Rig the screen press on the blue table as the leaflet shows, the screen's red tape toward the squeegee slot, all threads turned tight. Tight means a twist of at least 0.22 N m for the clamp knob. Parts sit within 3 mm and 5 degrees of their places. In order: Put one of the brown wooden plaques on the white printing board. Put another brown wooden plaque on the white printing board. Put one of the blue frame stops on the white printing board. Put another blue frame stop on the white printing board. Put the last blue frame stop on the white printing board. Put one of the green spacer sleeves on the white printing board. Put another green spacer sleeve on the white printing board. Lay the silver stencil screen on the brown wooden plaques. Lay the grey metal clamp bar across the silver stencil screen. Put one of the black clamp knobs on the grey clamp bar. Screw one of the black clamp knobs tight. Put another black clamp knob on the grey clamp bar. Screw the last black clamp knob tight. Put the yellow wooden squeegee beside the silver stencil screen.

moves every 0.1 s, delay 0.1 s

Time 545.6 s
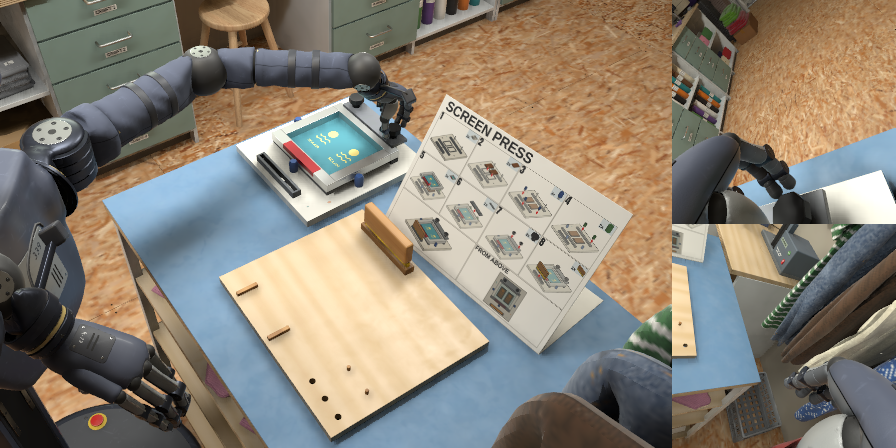C547 R440685354500600500599500484096t515488623i521606624m504606625r487607622l472604602e395668286 L534748556500600500441500420041t515481625i524426625m506425626r490460562l479461557e438696534

L499500500r500500502
L500500499500500500500r500500502l500500502
hold
Lr500500501
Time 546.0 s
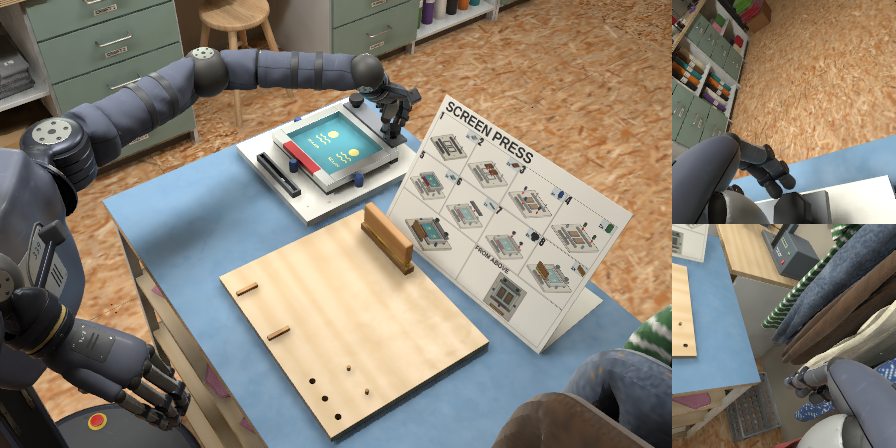C547 R440684354500600500599500484096t515488623i521606624m504606625r487607622l472604602e395668286 L534748556500600500444500417041t515481625i524426625m506425626r490460565l478461559e438696534

hold
hold
L499501501
hold
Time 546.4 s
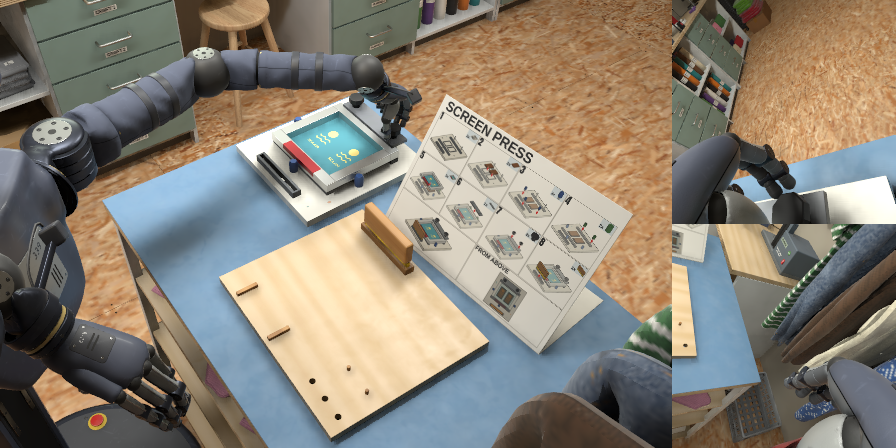C547 R440685354500600500599500484096t515488623i521606624m504606625r487607622l472604602e395668286 L534748556500600500444500417041t515481625i524426625m506425626r490460566l478461560e439696534

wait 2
L500500500500501500500t500490500i500508500m500506500
L500500500500502500500t500489500i500511500
L500499500500506500500t500494500i500505500m500506500
L500499500500512500500t500500499m500506499
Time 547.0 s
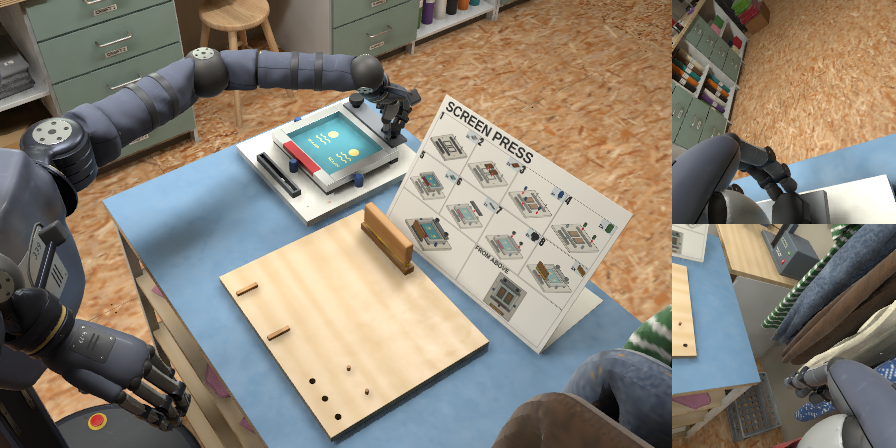C547 R440685354500600500599500484096t515488623i521606624m504606625r487607622l472604602e395668286 L534748556500600500442500419031t515476625i524431626m506430626r490460566l478461560e438696534

L500500500500527500500t500493498i499504499m500503499
L499500500500540500500t500486497i499508498m500505498r500499498l501500498e482498514
L499500500500543500500t500479495i499510498m500507497r500500497
L499499500500540500500t500480495i499511498m500508497l501500497
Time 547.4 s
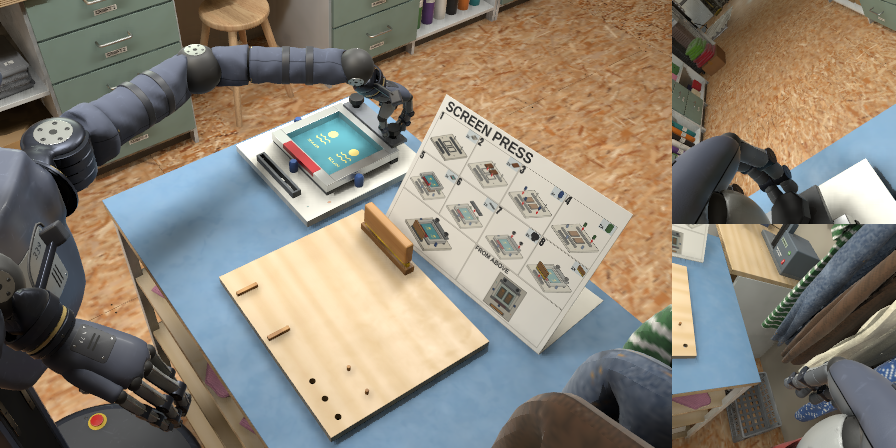C547 R440685354500600500599500484096t515488623i521606624m504606625r487607622l472604602e395668286 L534748556500600500417500445030t516476625i524432626m506431626r490460565l478461559e433696538

L500499500500538499500i499511497r500500497
L500499500499537499500r500500497l501500498
L500499501499536500500l500500498
L500499500500526500500r500500497l500500498
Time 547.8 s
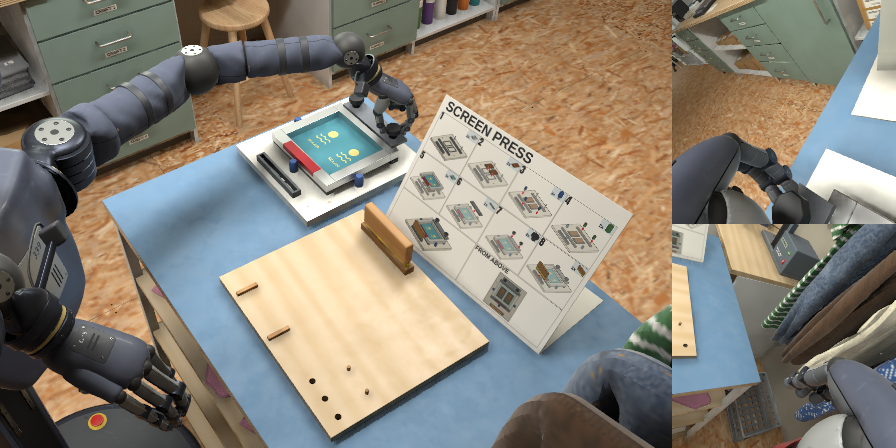C547 R440685354500600500599500484096t515488623i521606624m504606625r487607622l472604602e395668286 L534748557500600500400500500028t516475625i524432626m506431625r491460562l479461556e433698538

hold
Lr499499497l500499498
hold
hold
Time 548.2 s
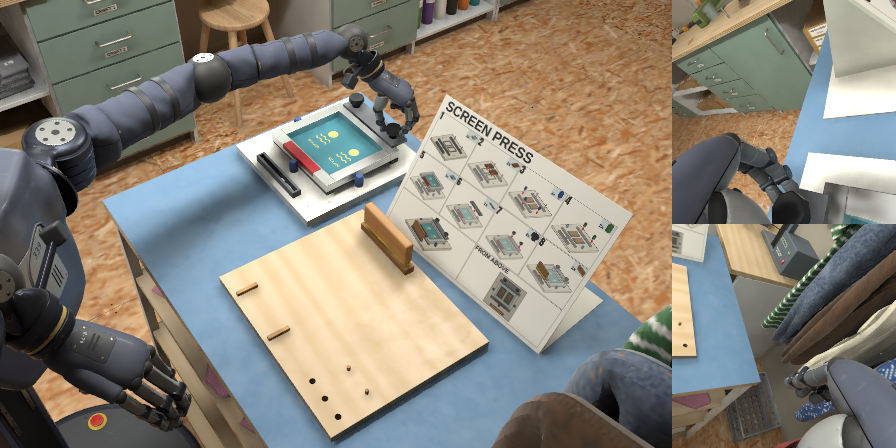C547 R441685354500600500599500484096t515488623i521606624m504606625r487607622l472604602e395668286 L534748557500600500403500522028t516475625i524432626m506432625r491460559l479460554e439699533

Lr500499499l500499498
hold
L500498500
Lr500499499
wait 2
L500498500500499500500t500487497i499507498m500505498
L499498500500495500500t500497500i500502500m500501500
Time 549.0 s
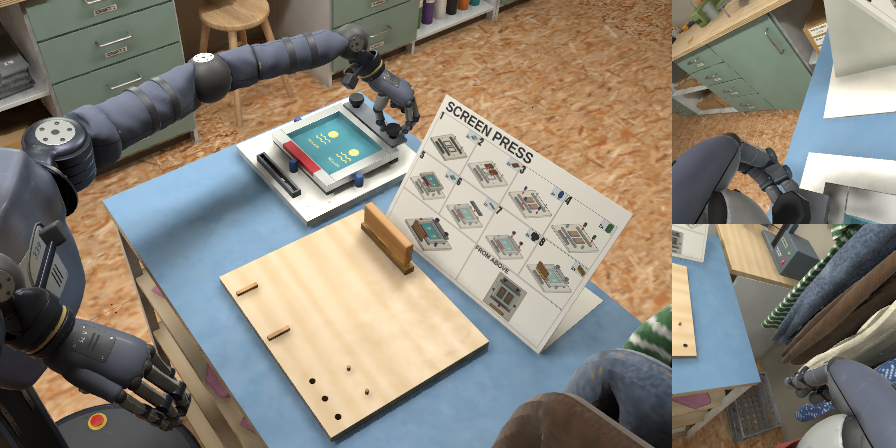C547 R440685354500600500599500484096t515488623i521606624m504606625r487607622l472604602e395668286 L534748557500600500402500522028t516475625i524432626m506432625r490458556l478459551e439699533

L499498500500488499500t500501500i500499500m500499500
L500499500500480499500t500502500i500497500m500498500
L499499500500472500500t501503500i500496500m500496500
L499500499500466500500t501505500i500495500m500495500r500501501l500500501
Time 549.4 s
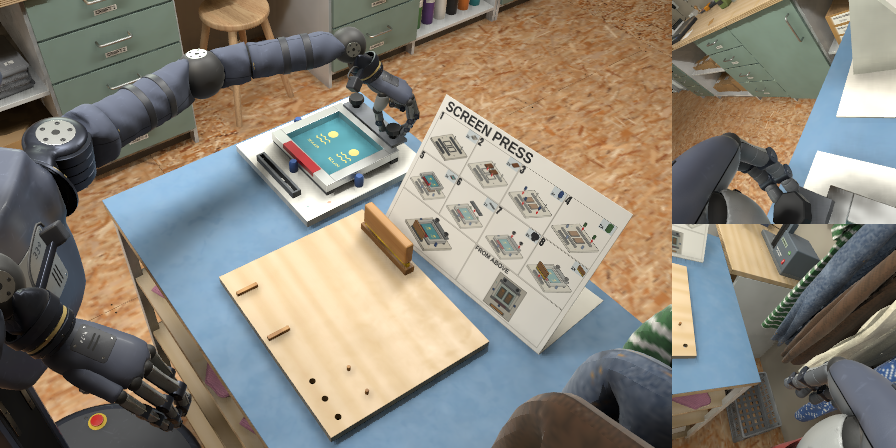C547 R440684354500600500599500484096t515488623i521606624m504606625r487607622l472604602e395668286 L534748557500600500400500499033t515478625i525430626m507430626r490458556l478459551e433698538

L500500499500463500500i499496500r500501504l500500503
L501500499499461500500t500502500l500501503e504492498
L501500500499459500500r500501507l501502506
L501500500500457500500
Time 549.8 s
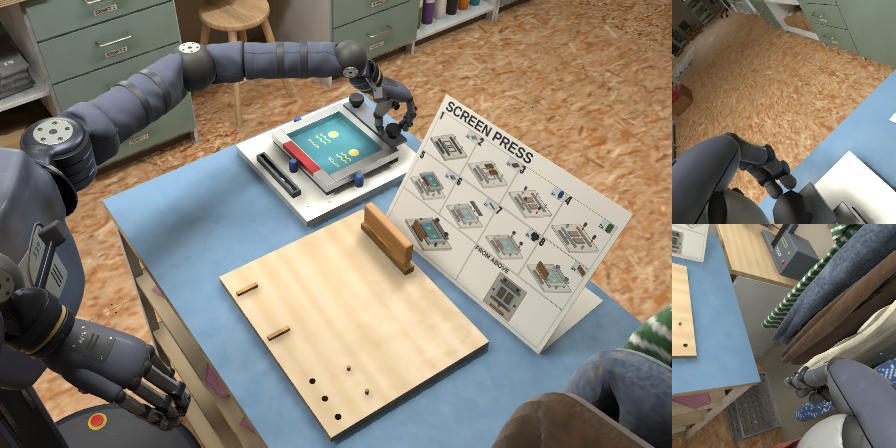C547 R440685354500600500599500484096t515488623i521606624m504606625r487607622l472604602e395668286 L534748557500600500412500453041t516482625i524425626m507426626r490459559l478459554e432696539

L500500499501464500500r500501504l500500503
L500500499501481500500r500500502l500500502
Lr500500502
hold
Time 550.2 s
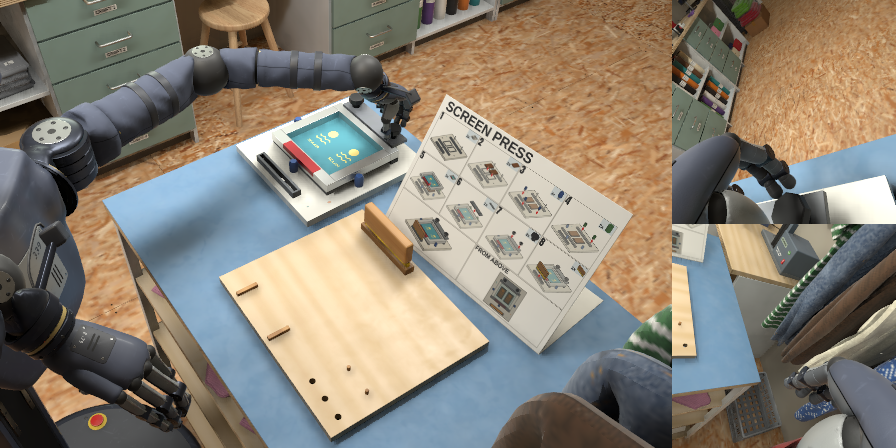C547 R441685354500600500599500484096t515488623i521606624m504606625r487607622l472604602e395668286 L534748556501600501444501417041t516481625i524425626m507425626r490460565l478460558e438695534

hold
hold
hold
L501501499
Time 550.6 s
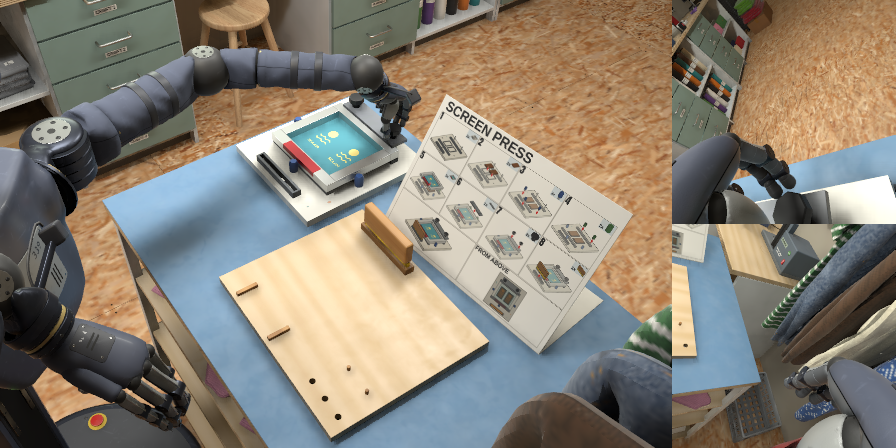C547 R440685354500600500599500484096t515488623i521606624m504606625r487607622l472604602e395668286 L534748557500600501444501417041t516481625i524425626m507425626r490460566l478461559e438695534

hold
hold
hold
L500500500499501500500t499493500i500509500m500508500
L500500500499502500500i500511500m500511500
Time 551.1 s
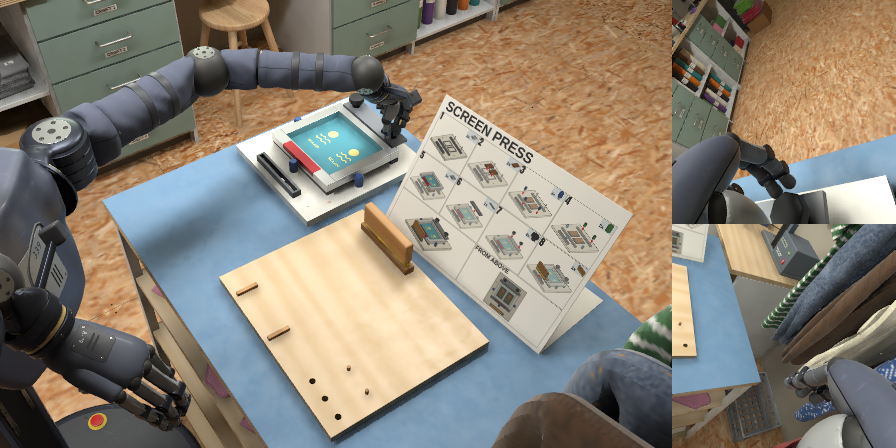C547 R440685354500600500599500484096t515488623i521606624m504606625r487607622l472604602e395668286 L534748556500600500444500417041t516481625i524425626m507425626r490460566l478461559e439695534

L499499500500506500500t500493499i500507499m500506499
L499499500500512500500m500501499
L499500499500527500500t500490498i499504499m499504498r500500499
L499499499500540500500t500484496i499508498m499507497r500500497l500500497
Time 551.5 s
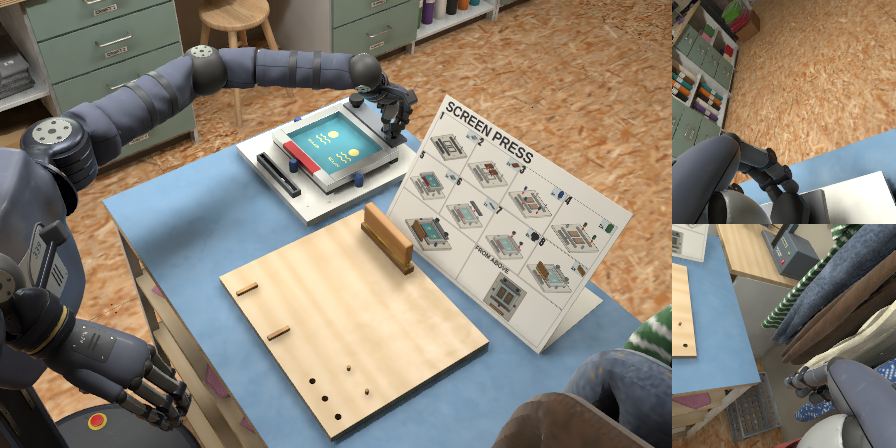C547 R441685354500600500599500484096t515488623i521606624m504606625r487607622l472604602e395668286 L534748556500600500436500423031t516477625i524432626m507431626r490460566l478461559e437695535

L500499500500543500500t500481495i498510498m500509497l501500497
L500499501500540499500m500510497r500500497
L500499501500538499500i498510497r500500497l501499498
L500499500500538500500r500500497l501499498
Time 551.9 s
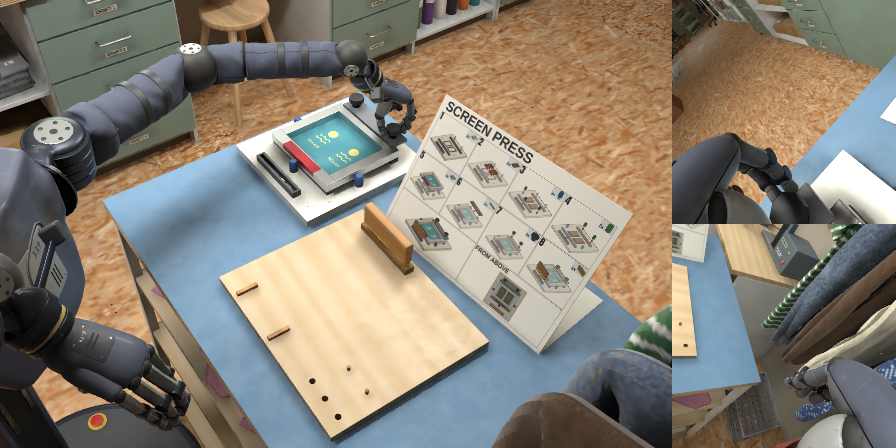C547 R440684354500600500599500484096t515488623i521606624m504606625r487607622l472604602e395668286 L534748556500600500404500472028t516475625i524432626m506431625r490460563l479461557e432697539

L500499501500537500500t499482495r500500497l500500498
L500499500500525499500i499510498r500500497l500500498
L500499500500510499500
Lt498481495i499509498m500508497r500499497l500499498
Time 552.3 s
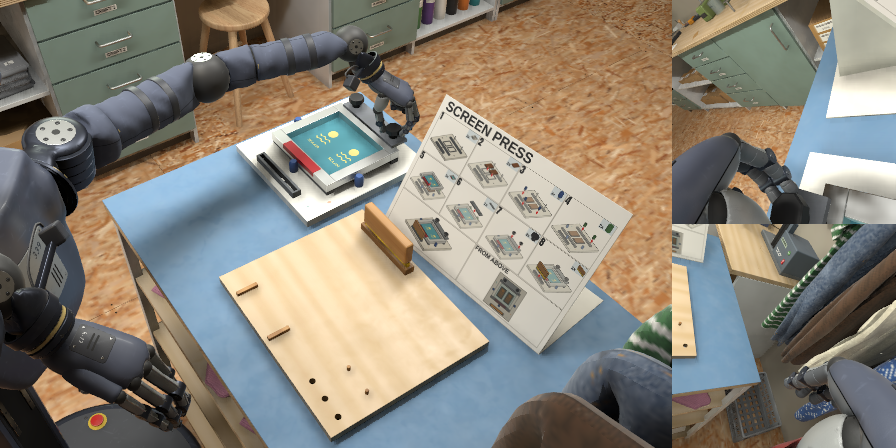C547 R441685354500600500599500484096t515488623i521606624m504606625r487607622l472604602e395668286 L534748556500600500402500522028t516475625i524433625m506432625r491460559l479460554e438699534

hold
Lt498484496i499508498m500507498
L500499500500498500500t499493499i500503499m500503499r500500501
L500499500500496500500t501500500i500499500m500499500r500501501l500501501
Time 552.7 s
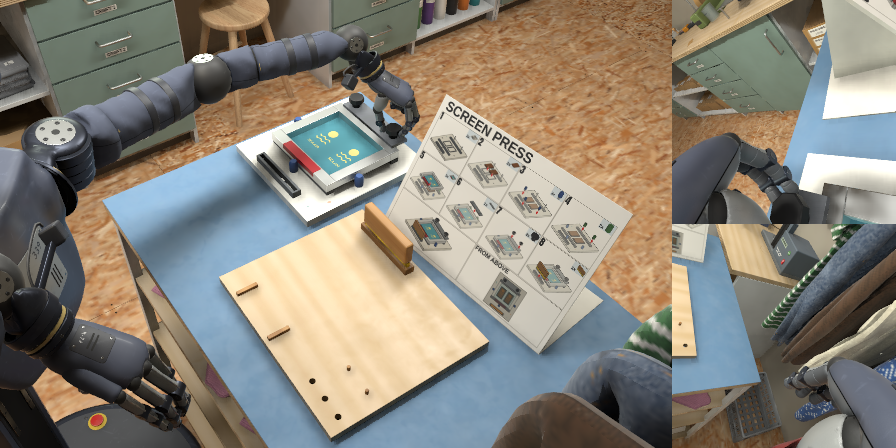C547 R440685354500600500599500484096t515488623i521606624m504606625r487607622l472604602e395668286 L534748556500600500403500523028t516475625i524433626m506432625r491459557l479459552e439699533

L500499501500490500500t501502500i500498500m500498500e492494508
L500499501500482500500t501503500i500497500m500497500
L499500500499473500500t500503500i500496500m500496500
L500500499500467500500t500504500i499494500m500495500r500500503l500500502
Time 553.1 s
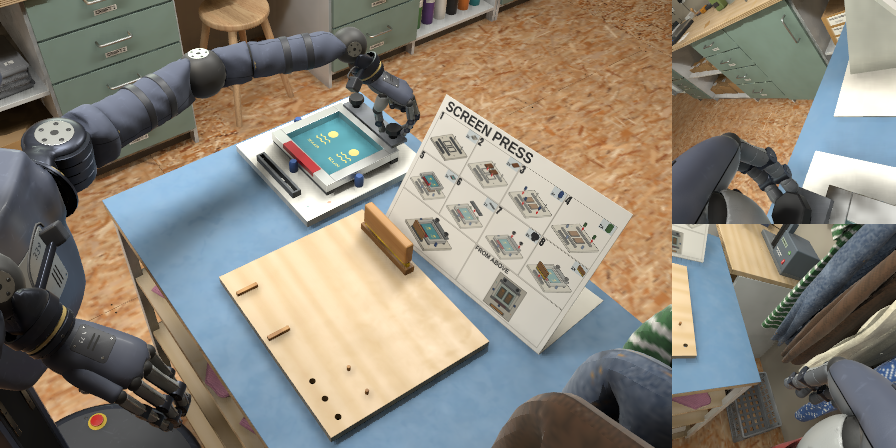C547 R440685354500600500599500484096t515488623i521606624m504606625r487607622l472604602e395668286 L534748557500600500400500502034t516479625i524430626m506429626r491460558l478460553e433697538

L500500499500463500500t499503500i499496500r500500504l500500503
L500500499500461500500r500501503
L500500499500460500500t499500500r500500502
L501500499500458500500r500500502l500500502
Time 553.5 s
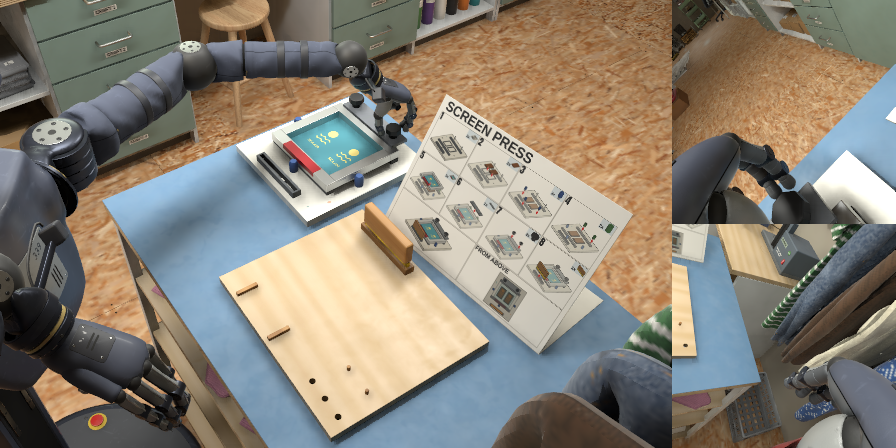C547 R440684354500600500599500484096t515488623i521606624m504606625r487607622l472604602e395668286 L534748556500600500411500455042t516482625i523425626m506425626r491460562l478460555e432695539

L501500500500461500500
L501500500500477500500r500500502
L500500500r499499503l501501503
hold
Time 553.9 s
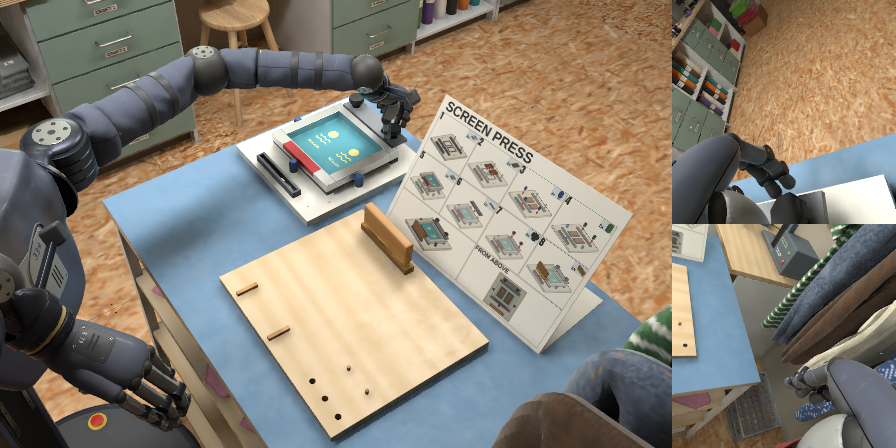C547 R441685354500600500599500484096t515488623i521606624m504606625r487607622l472604602e395668286 L534748556500600500444500417041t515481625i523425626m506425626r491461564l478460557e439695534

L499500500500500500500l500500501
hold
hold
L500500500500501500500t500493500i500507500m500507500l501500500
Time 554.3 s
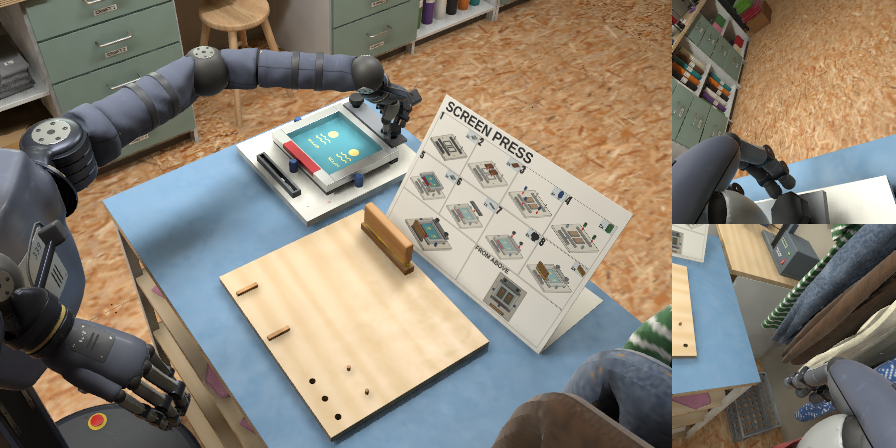C547 R440685354500600500599500484096t515488623i521606624m504606625r487607622l472604602e395668286 L534748556500600500444500417041t515481625i523425626m506425626r490460566l478460559e439695534

L499500500500502500500i500511500m500511500
L499500500500506500500t500493500i500506500m500506500
L500500500500512500500t500498499
L500500499500527500500t500491498i500504499m500503498r500500499e486499511
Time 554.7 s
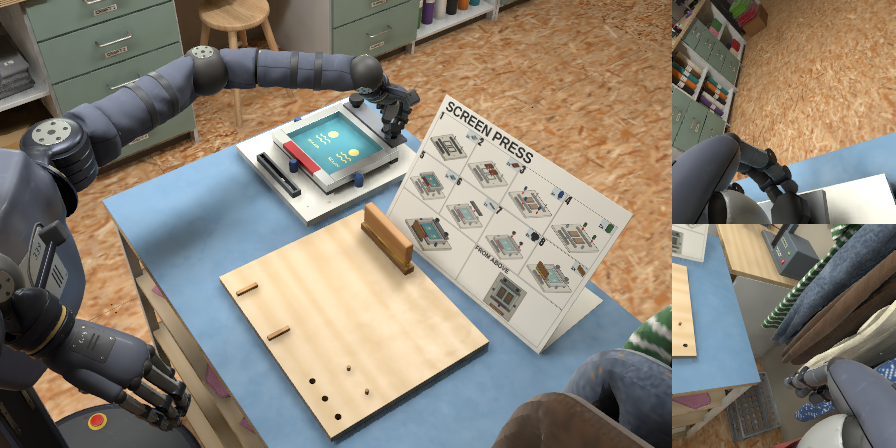C547 R440685354500600500599500484096t515488623i521606624m504606625r487607622l472604602e395668286 L534748556500600500440500420031t515477625i524431626m506431626r490460566l479460559e438695535

L500500500500541500500t500485496i499507498m500506497r500500497l500500497
L499499500500543500500t501481495i499510497m500509496
L500499500500540500500t500482495r500500497
L500499500499538500500i499510497m500509497r500500497l501499498
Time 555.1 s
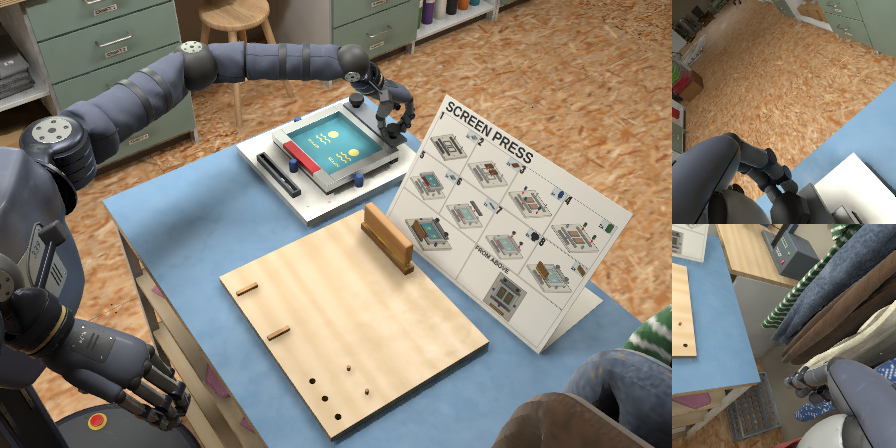C547 R440685354500600500599500484096t515488623i521606624m504606625r487607622l472604602e395668286 L534748556500600500409500459029t516475624i524431626m506431625r490460564l479460557e432696539

L500499500499538499500l501499498
L500499500500537499500t500482495r500500497l501499498
L500498500500525499500r500500497l500500498
L500499500500510499500
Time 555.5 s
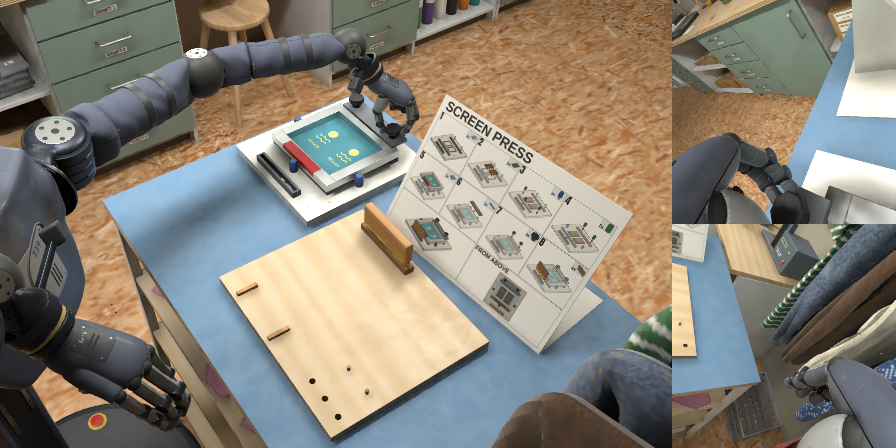C547 R440685354500600500599500484096t515488623i521606624m504606625r487607622l472604602e395668286 L534748556500600500401500514028t516475624i524432625m506432625r490460561l479459555e436699535

Lr500499497l500500498
hold
hold
Lt499482495r500499499l500499499
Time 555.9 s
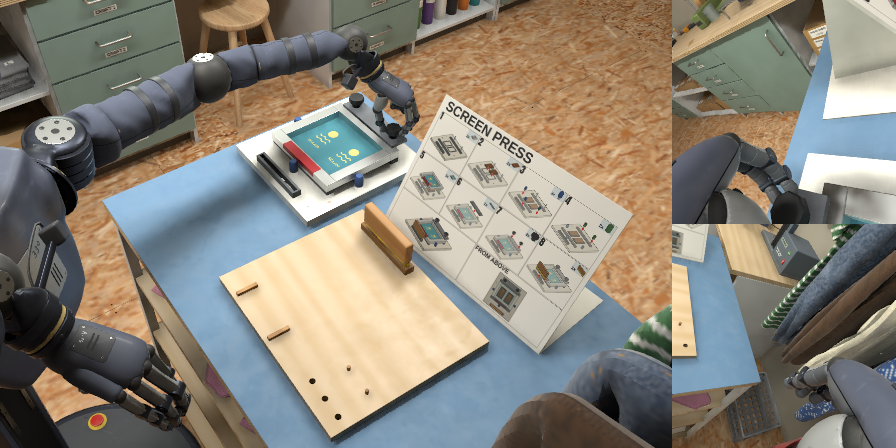C547 R440685354500600500599500484096t515488623i521606624m504606625r487607622l472604602e395668286 L534748556500600500403500522028t516475624i524432625m506432625r490459557l479459552e439699533

L500498500
L500497501
Lr500499499
L500497500500500500500
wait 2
L500498500500498500500t499489498i499506499m500505499
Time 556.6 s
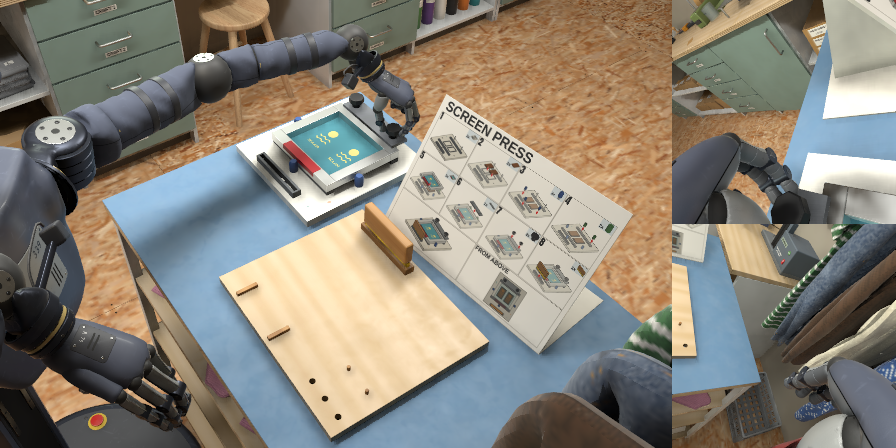C547 R441685354500600500599500484096t515488623i521606624m504606625r487607622l472604602e395668286 L534748556500600500403500522028t516475624i524432625m506432625r490458556l478458551e439699533

L500498500500495500500t500498500i500501500m500501500
L500498501500488500500t500501500i500499500m500499500
L499498501500480500500t500502500i500497500m500497500
L499499500500472500500t500503500i500496500m500496500e482493513
